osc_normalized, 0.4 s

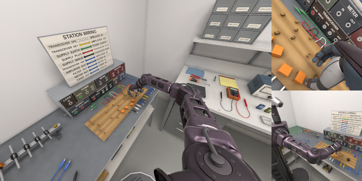R 591 -264 937, 0 1 -100, 77 64 1, 36, tips 13 15 105, 20 63 105, 5 63 105, -8 34 55, -18 33 50. Base. Head -28 42. Camera 125 -43 1453, 65 -35 -67, -47 -88 0

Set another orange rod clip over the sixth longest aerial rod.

[-0.003, -0.001, -0.122, -0.015, -0.003, 0.034, 0.12, 0.000, 0.000, 0.000, 0.000, 0.000, 0.000, 0.000, 0.000, 0.000, 0.000, 0.000, 0.000, 0.000, 0.000, 0.000, 0.000, 0.000, 0.000, 0.000, 0.000]
